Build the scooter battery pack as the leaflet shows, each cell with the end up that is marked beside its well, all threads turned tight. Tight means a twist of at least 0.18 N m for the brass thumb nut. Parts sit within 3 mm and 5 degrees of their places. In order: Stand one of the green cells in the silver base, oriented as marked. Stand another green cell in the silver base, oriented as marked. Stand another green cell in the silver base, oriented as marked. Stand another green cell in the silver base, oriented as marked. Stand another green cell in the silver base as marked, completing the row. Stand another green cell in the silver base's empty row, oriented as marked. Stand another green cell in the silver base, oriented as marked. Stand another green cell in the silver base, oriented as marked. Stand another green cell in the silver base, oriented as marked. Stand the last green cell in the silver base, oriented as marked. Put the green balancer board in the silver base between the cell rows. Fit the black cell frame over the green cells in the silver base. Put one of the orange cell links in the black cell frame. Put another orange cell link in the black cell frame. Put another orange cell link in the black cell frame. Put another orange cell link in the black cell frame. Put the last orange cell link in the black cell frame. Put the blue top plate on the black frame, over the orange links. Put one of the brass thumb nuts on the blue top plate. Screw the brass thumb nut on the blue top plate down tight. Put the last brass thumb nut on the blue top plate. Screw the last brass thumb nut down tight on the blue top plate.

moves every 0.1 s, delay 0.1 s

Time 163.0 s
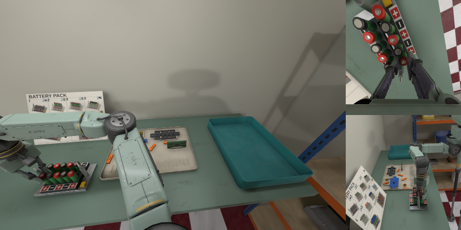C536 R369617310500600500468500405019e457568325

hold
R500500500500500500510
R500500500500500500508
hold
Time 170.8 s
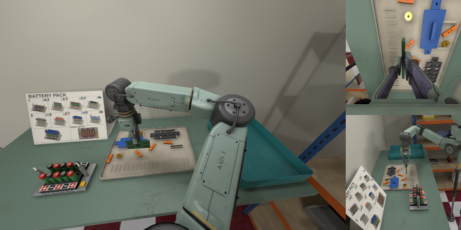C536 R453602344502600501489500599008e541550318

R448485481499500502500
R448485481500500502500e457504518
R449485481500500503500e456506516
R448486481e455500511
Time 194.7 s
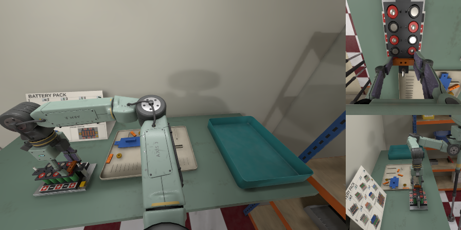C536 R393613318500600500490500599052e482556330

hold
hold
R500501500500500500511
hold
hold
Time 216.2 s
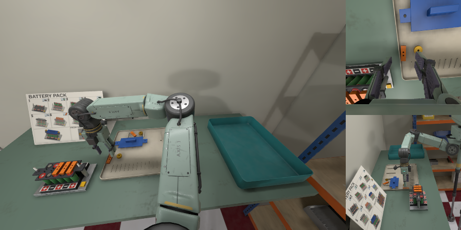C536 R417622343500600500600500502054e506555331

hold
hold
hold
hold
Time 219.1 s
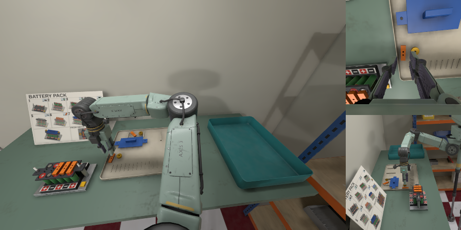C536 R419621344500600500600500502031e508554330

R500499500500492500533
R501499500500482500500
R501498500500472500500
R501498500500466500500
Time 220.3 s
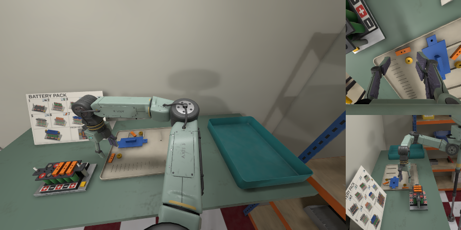C536 R420619344500600500526500597064e509560332

R501508500500477500500
R500515500500490500500
R500513500
R500505500
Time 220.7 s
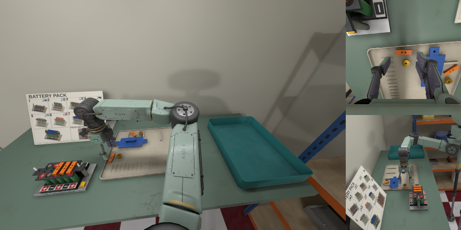C536 R420623344500600500497500600064e510564333

hold
hold
R500508501e501507501
R500517501e500511502
R501522500e501512502
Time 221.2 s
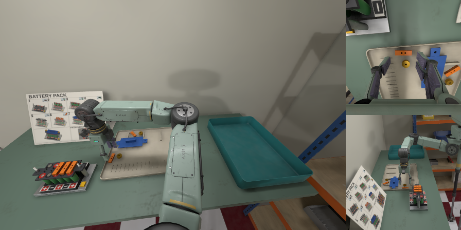C536 R420624344500600500498500600064e510565333

R501521500e500511502
R500517500
R499512500
R500506500
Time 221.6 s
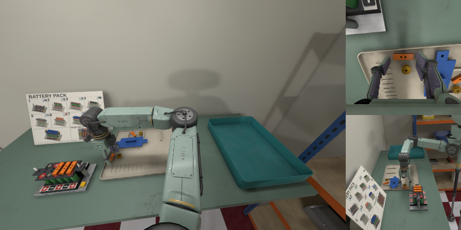C536 R420633344500600500498500600064e510570334

hold
hold
hold
R500500500500500500460
R500500500500500500460
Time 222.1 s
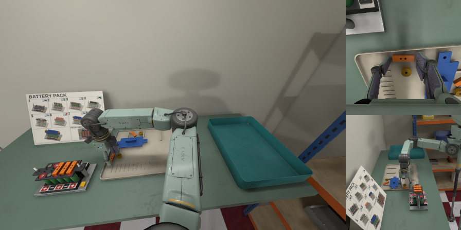C536 R420634344500600500498500600064e510571334

R500500500500500500460
R500500500500500500460
R500500500500500500460
R500500500500500500490
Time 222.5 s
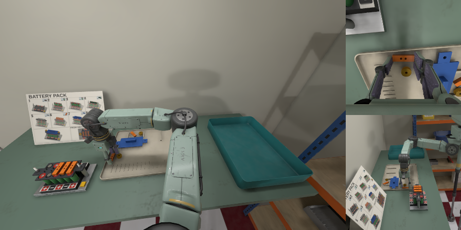C536 R420634344500600500498500600052e510571334

R500500500500500500490
R500500500500500500490
R500494500
R500482500
R498467499
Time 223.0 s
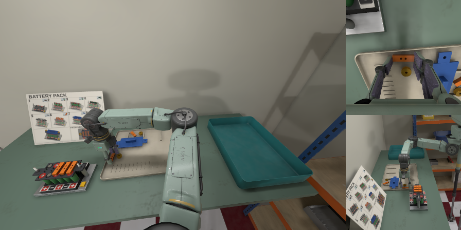C536 R420634344500600500498500600052e510570334

R495454497
R489449494500499499500
R481450490
R472455485500498500500
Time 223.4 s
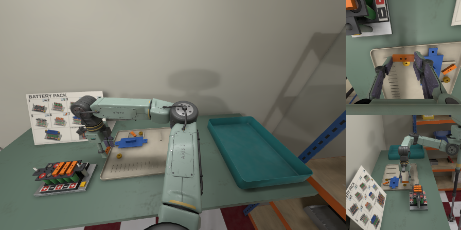C536 R418617343500600500497500600052e508562333

R465464480
R459471477500498500500
R454480475500498500500
R453486474500498500500
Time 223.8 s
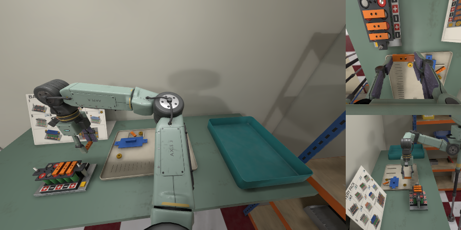C536 R404600335500600500495500600052e493553331

R452488473500497500500
R453492473500497501500
R453498473500498501500
R457512477500498501500
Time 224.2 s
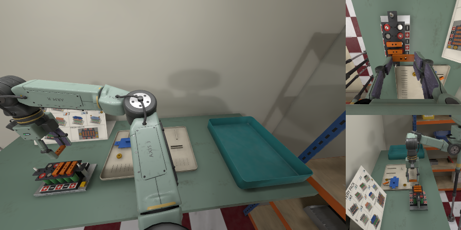C536 R384595324501600500491500600052e473550326

R467529482
R480537490
R491532496
R498521499
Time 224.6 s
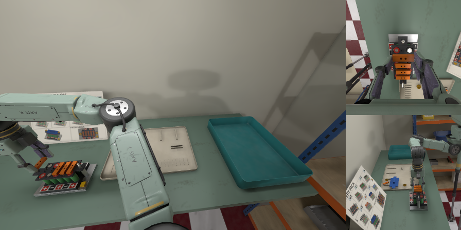C536 R370605316501600500489500599052e459555322

R501510500500499500500
hold
R500500501
R500500500
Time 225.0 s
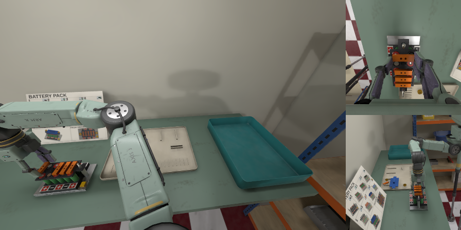C536 R369610316500600500489500599052e459558323

R500501500
R500504500
R500506500
R500506500
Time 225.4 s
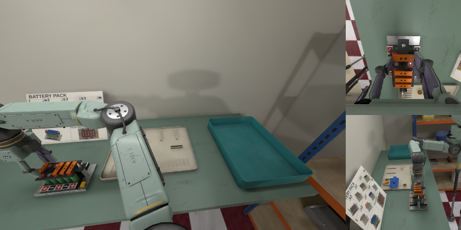C536 R369611316500600500489500599052e459558323

R500505500
R500506500
hold
R500502500
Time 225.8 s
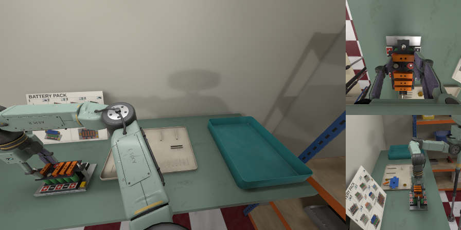C536 R369613316500600500489500599052e459559324

hold
R500501500500500500500
R500501500500500500511
hold
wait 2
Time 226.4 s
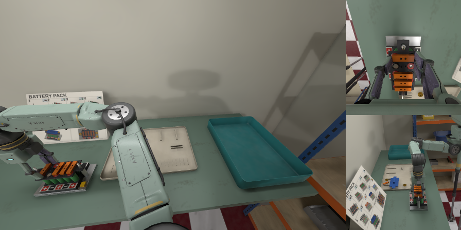C536 R369614316500600500489500599057e459559324

hold
R500493500
R500482500
R507477508500503500500
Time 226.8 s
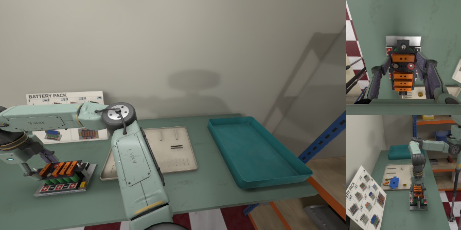C536 R369613316500600500489500599063e459559323

R518479520500507500500
R529490532500511500500
R533500536500513500500
R535506538500514500500
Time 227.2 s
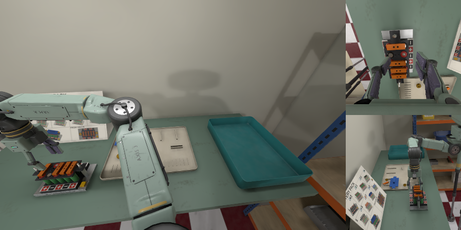C536 R376605323500600500498500600063e466555325

R536508539500514500500
R536508539500514500500
R535508538500513499500
R535508538500513499500
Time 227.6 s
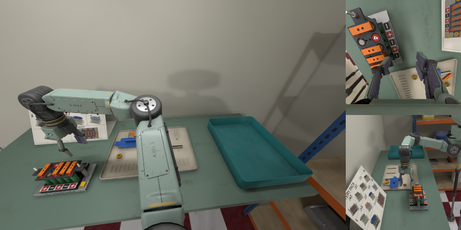C536 R391608339499600500518500598063e481556330

R536508540500514500500
R535508538500514500500
R536508539500514499500
R535508538500514499500
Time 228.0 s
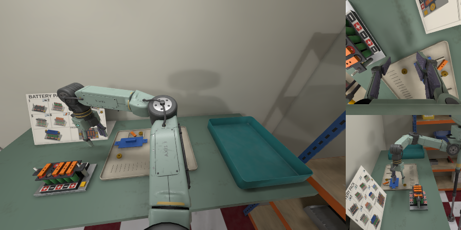C536 R406611356500600500537500593063e493557332

R536507539500514500500
R536507540501514500500
R536508539501514500500
R535509537500513500500
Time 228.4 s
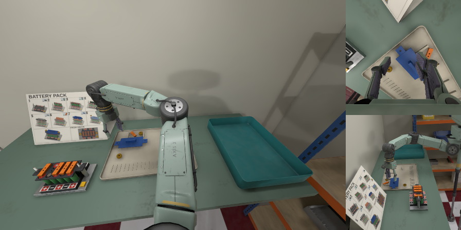C536 R421614372500600500555500583063e502559333

R534510537500513500500
R525513528500510500500
R513517514
R503515504501501499500
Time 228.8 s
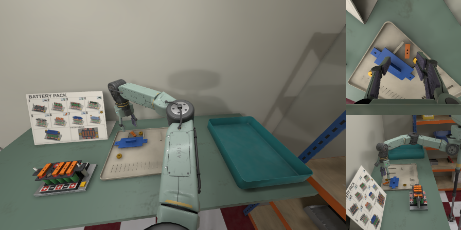C536 R434619387500600499569501572063e507562333

hold
hold
hold
R500502500500500500461
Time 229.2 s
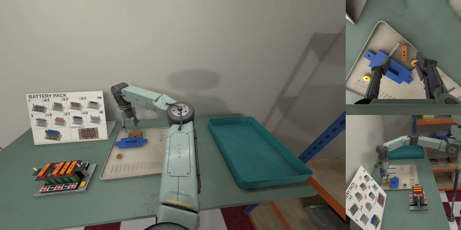C536 R435623388500600500570500571063e507564333

R500509500
R500517500
R501521500
R501521500500501500500
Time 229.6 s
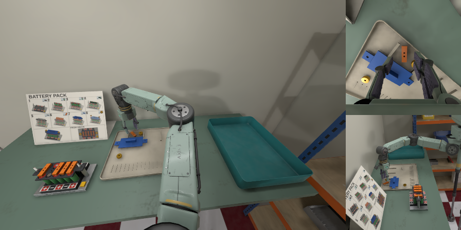C536 R435626388500600500570500571048e507566334

R500517500
R500512500
R500506500
hold
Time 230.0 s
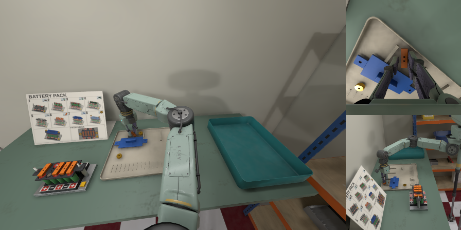C536 R435633388500600500571500571024e508569334

hold
hold
R500500500500500501476
hold
hold
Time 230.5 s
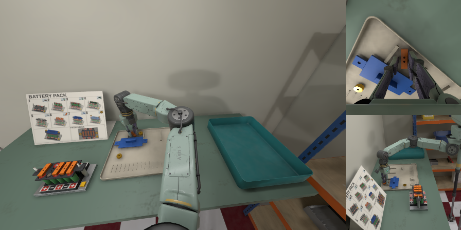C536 R435634388500600500571500571023e508569334

hold
hold
hold
hold
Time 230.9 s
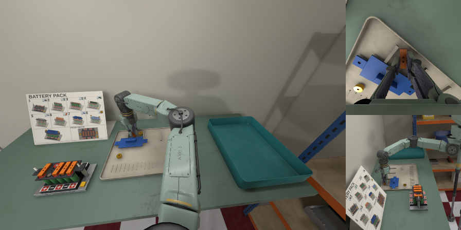C536 R435634388500600500571500571016e508569334

hold
R500494500
R500482500
R498468498
R495457493500502499500
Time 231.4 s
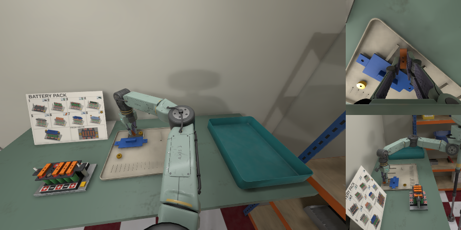C536 R435629388499600500571500571015e508568334

R488455485500504499500
R479461476500506499500
R471471467500509500500
R467484461500511500500e488491498
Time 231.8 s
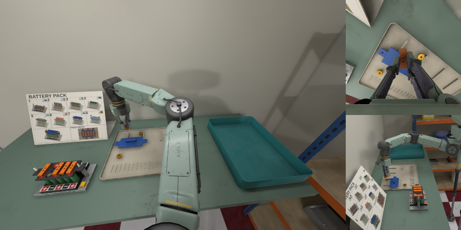C536 R429612380500600500575499566016e506559332

R466493459499511500500
R465496459499511500500
R465497459499511500500
R465497459500511500500
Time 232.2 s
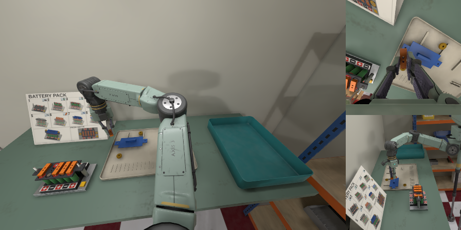C536 R414608363501600500585499552016e499555331

R465498459500511501500
R465497459500511501500
R464497458499511500500
R465497458499511500500
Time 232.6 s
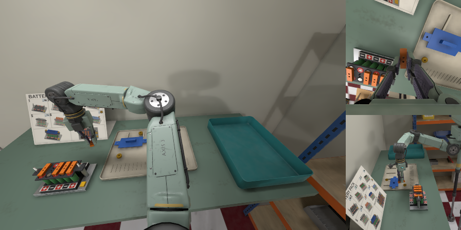C536 R400607346500600501593500538015e490552330

R465498458500512500500
R465497458500512501500
R464497458500511501500e466507494
R466497460500510500500e465510493
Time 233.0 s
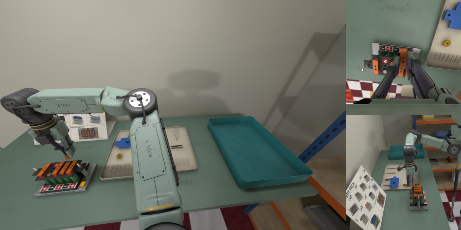C536 R385606328500600500598500522015e477549327

R473503468500508500500
R483509479500506501500
R492512491
hold
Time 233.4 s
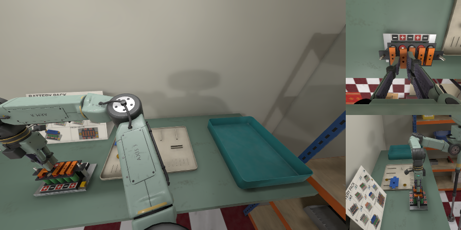C536 R375608316500600501599500511016e465552324

hold
hold
hold
R500501500
R500504500
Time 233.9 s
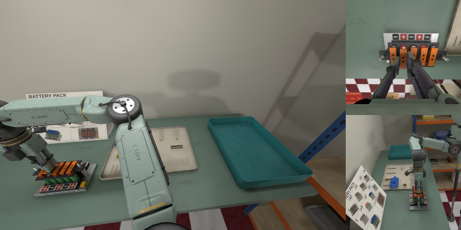C536 R375609316500600500599500511015e465553324

R500505500
R500505500
R500504500
hold
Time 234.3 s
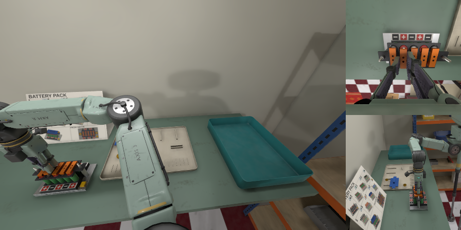C536 R375611316500600500599500511015e465554324

hold
hold
R500500500500500499510
R500500500500500499506
